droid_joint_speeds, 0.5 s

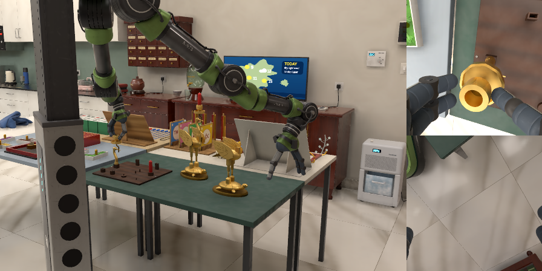R joints 4 46 29 -3 -115 -4, 629 -259 931, 0 0 -100, 100 0 0, 126, tips 0 -75 146, 12 74 147, -12 74 147. L joints 69 32 55 19 -101 53, 288 745 914, -14 23 -96, 49 -83 -27, 35, tips 0 27 145, 12 -26 146, -12 -26 147. Torso joints 768. Base. Camera -312 -1371 1377, 46 86 -21, 88 -47 1

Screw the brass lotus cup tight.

[0.00, 0.00, 0.00, 0.00, 0.00, 0.00, 0.00, 0.000, 0.000, 0.000, 0.000, 0.000, 0.000, 0.000, 0.000, 0.000, 0.00, -0.06, 0.10, -0.02, 0.79, 1.90, 0.72, 0.000, 0.000, 0.000, 0.000, 0.000, 0.000, 0.000, 0.000, 0.000, 0.000, 0.000, 0.000, 0.000]
